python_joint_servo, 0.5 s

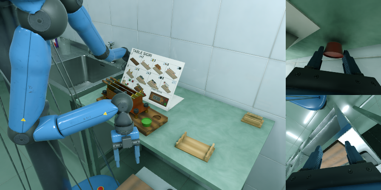R joints -5 -27 133 -16 -105 86, 265 -260 109, 2 -27 -96, 100 8 0, 63. L joints 61 29 49 40 -67 -81, 470 645 41, 64 -8 -77, 13 99 0, 52. Torso joints 830. Base. Camera 239 -783 704, 14 85 -51, 99 -16 0
right.servo_j([-0.082, -0.480, 2.319, -0.279, -1.832, 1.501])
right.gripper.move(0.063)
left.servo_j([1.064, 0.502, 0.861, 0.705, -1.165, -1.413])
left.gripper.move(0.052)
torso.move(0.830)
base.move(0.000, 0.000, 0.000)

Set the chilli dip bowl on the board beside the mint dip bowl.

right.servo_j([-0.083, -0.479, 2.319, -0.279, -1.833, 1.503])
left.servo_j([1.064, 0.453, 1.312, 0.641, -1.484, -1.157])
left.gripper.move(0.049)
